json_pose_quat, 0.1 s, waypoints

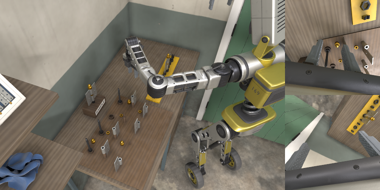R 404 -5 477, 0 0 -100, 0 100 0, 110. L 385 517 185, 0 0 -100, -95 -31 0, 42. Base. Camera -488 846 1082, 59 -26 -76, -40 -92 0
{"right": {"position": [0.404, -0.005, 0.477], "rotation": [0.000, 0.000, 1.000, 0.000], "gripper": 0.110}, "left": {"position": [0.385, 0.517, 0.185], "rotation": [0.002, 0.809, -0.587, 0.002], "gripper": 0.042}, "base": [0.000, 0.000, 0.000]}

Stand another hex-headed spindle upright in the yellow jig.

{"left": {"position": [0.365, 0.574, 0.180], "rotation": [0.001, 0.875, -0.484, 0.002]}}
